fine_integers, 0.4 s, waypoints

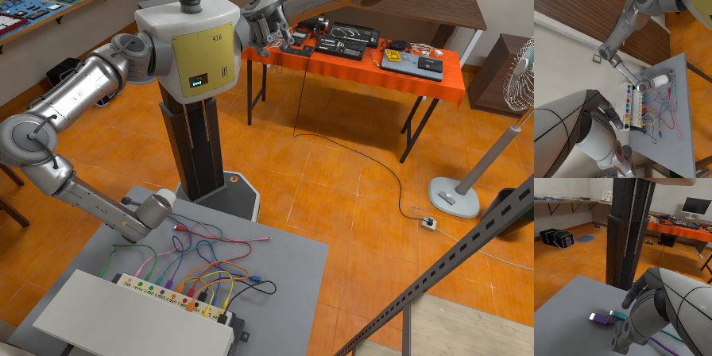R 305 -355 39, -33 -28 -90, -59 80 -3, 12, tips 16 31 122, 18 71 124, 7 47 80, -11 44 72. L 447 29 566, 50 1 -86, 13 99 8, 17, tips 16 -28 122, 17 -74 123, 7 -47 80, -11 -44 71. Base. Camera 998 -435 923, -50 42 -76, 60 80 4
30477,-35490,3917,8382,-25815,2336,1178,1643,3074,12200,1779,7052,12352,687,4691,8029,-1074,4358,7159,44722,2852,56644,1985,26087,645,1676,1589,-2750,12214,1738,-7401,12340,680,-4692,7983,-1081,-4367,7123,0,0,0

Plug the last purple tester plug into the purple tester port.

28009,-37663,714,8460,-25792,2345,1192,1615,3008,12219,1747,7032,12348,679,4674,8052,-1076,4357,7097,44614,2763,56685,1980,26082,632,1679,1572,-2820,12214,1706,-7436,12341,679,-4745,7954,-1078,-4367,7132,0,1,2
